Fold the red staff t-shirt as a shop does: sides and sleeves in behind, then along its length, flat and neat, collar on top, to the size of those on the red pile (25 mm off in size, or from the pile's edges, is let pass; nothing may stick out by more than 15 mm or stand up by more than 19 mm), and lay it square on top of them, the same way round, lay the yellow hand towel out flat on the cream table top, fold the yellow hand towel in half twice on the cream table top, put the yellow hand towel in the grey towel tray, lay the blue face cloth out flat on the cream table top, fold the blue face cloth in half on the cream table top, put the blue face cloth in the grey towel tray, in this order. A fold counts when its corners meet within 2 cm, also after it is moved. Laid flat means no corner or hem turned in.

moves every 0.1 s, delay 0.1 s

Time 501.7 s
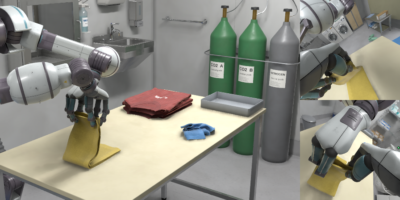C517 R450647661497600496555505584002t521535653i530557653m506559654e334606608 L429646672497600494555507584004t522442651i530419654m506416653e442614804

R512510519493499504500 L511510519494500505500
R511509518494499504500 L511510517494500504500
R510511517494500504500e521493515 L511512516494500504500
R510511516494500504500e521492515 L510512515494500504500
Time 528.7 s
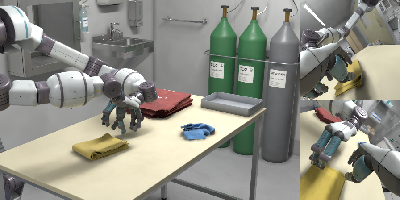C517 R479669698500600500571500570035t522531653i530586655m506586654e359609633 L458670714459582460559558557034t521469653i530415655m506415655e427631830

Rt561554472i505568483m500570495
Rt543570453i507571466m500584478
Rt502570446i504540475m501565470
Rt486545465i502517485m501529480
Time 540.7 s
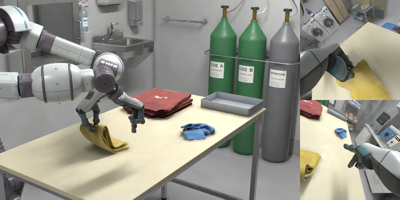C517 R484652651500600500589500545000t581607604i524572657m508554593e351598619 L441659679510599512566485573007t520466654i530440654m505438655e442616798

Rt453445493 L507484508499497500500
Rt451443492 L506486508499497501500
Rt451443491 L506487507500498501500
Rt455446490 L506488506500498500500
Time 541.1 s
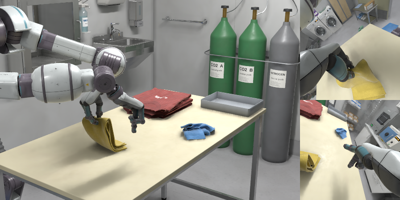C517 R484652651500600500589500545000t579606606i524572657m508554593e351598619 L444653682509599511563486577007t520466654i530440654m505438655e443613803

Rt460448486i499500499 L505490505500498500500
Rt460447484 L504493504
Rt460447484 L503495502500499500500
Rt462449485i498499499 L501497501
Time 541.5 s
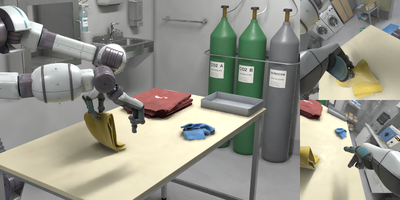C517 R484652651500600500589500545000t574604611i524574657m508554593e351598619 L446648685509599511561486578007t520466654i530440654m505438655e443611805

Rt463449486
Rt461448488 L500500500
Rt458447493
Rt457445493
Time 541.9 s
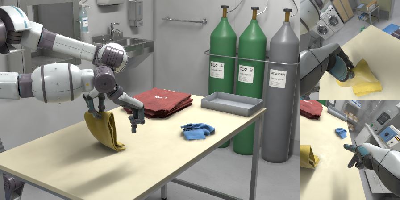C517 R484652651500600500589500545000t581608604i524572657m508554593e351598619 L447647685508599511561486578007t520466654i530440654m505438655e443611805

Rt456446494
Rt454444492
Rt454444492i498501499 L498502498
Rt455445493 L497504496
Rt455445493i499501499 L495506493
Rt455444492 L494508491501500499500
Rt453443492 L492511489
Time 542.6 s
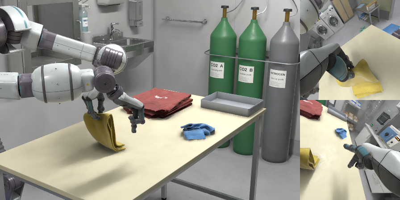C517 R484652651500600500589500545000t581607604i524572657m508554593e351598619 L445649683508599511561486578007t520466654i530440654m505438655e443612802

Rt453443492 L491512488501500499500
Rt454445493 L490512487502500499500
Rt452443492 L491513487502500498500
Rt454445493 L490514486501500498500
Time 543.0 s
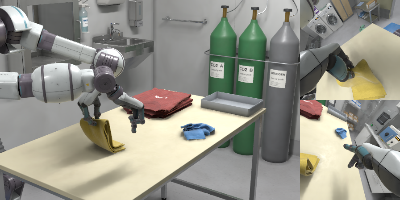C517 R484652651500600500589500545000t581607604i524572657m508554593e351598619 L442655678510599514560483578007t520466654i530440654m505438655e443615796

Rt452443492 L490513487501500498500
Rt452443492i500502500 L491512488502500499500e500502487
Rt453444492 L492512489502500499500
Rt453444493 L493511490501500499500
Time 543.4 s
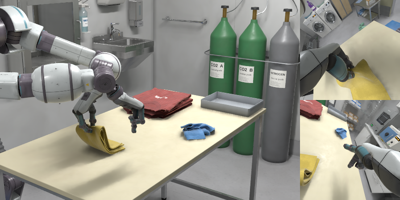C517 R484652651500600500589500545000t581607604i524572657m508554593e351598619 L438660673512598516560480577007t520466654i530440654m505438655e443616792

Rt453445493 L493511491501500499500
R500500500t453445493 L493512491501500498500
Rt451443492 L493512491501500498500
Rt451443491 L493511491501500498500
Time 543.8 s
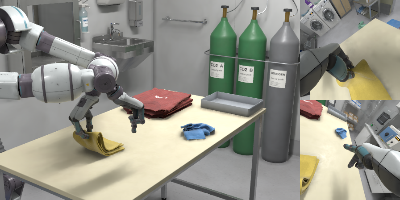C517 R484652651500600500589500545000t581607604i524572657m508554593e351598619 L435666668514597518560477577007t520466654i530440654m505438655e442619786

Rt455446490 L494511491502500499500
Rt460448486i499500499 L494512492502500499500
Rt460447484 L494511492501500498500
Rt460447484 L494510492501500498500
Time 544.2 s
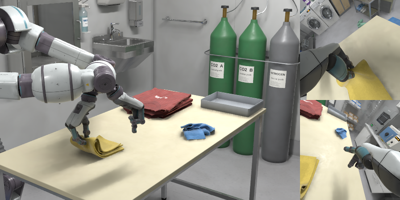C517 R484652651500600500589500545000t574604611i524574657m508554593e351598619 L432670665515597521559474576007t520467654i530440654m505438655e441620782

Rt462449485i498499499 L494509492501500499500
Rt463449486 L494509493501500499500
Rt461448488 L495509493501500499500
Rt458447493 L495508493501500499500
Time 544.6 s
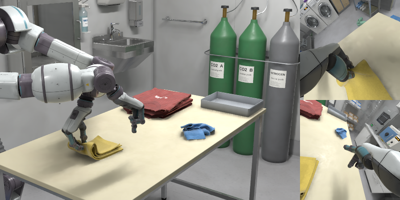C517 R484652651500600500589500545000t580607605i524572657m508554593e351598619 L430674662517596522559472576007t520467654i530440654m505438655e440622778

Rt456445493 L495507493501500499500
Rt456445493 L495507493501500499500
Rt456446494 L495507493501500499500
Rt456446494i498501499 L495507493501500499500
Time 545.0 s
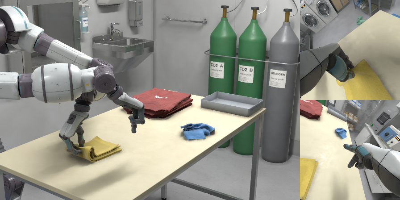C517 R484652651500600500589500545000t581608604i524572657m508554593e351598619 L428678659518595524558470575007t520467654i530440654m505438655e439623774

Rt454444492 L495507493501500498500
Rt453443492i499501499 L496506494
Rt455445493 L496505495501500499500
Rt455445493 L497504496
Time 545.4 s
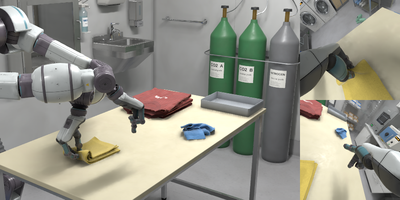C517 R484652651500600500589500545000t581607604i524572657m508554593e351598619 L426681656520595525558468575007t520467654i530440654m505438654e438624771

Rt455445492 L497504496501500500500
Rt453443492 L498503497e500497496
Rt452443492
Rt454445493 L500500500
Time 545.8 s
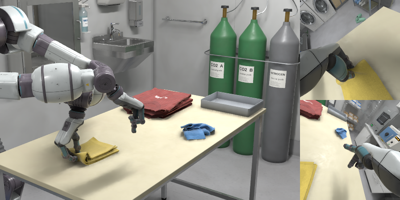C517 R484652651500600500589500545000t581607604i524572657m508554593e351598619 L425683654520594527558466574007t520467654i530440654m505438654e437624768

Rt454445493
Rt453444492i500502500
Rt452443492
Rt452443491 Lt503479495i499507497m501504498
Rt453445493 L500500500499500500500t502490497i500493501m500491500
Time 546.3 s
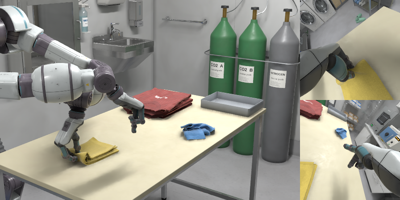C517 R484652651500600500589500545000t581607604i524572657m508554593e351598619 L425682654520594527558466574007t520467654i530440654m505438654e437624768

Rt451443492 L500499500498500501500t501504499i500474503m500481500
Rt453445493 L499498499497500502500t501511499i500471500m500477500
Rt456446491 L499498499497500502500t501514500i500475498m501483499
Rt458446485i499500499 L499499500498500502500t500508500i500489498m500487500
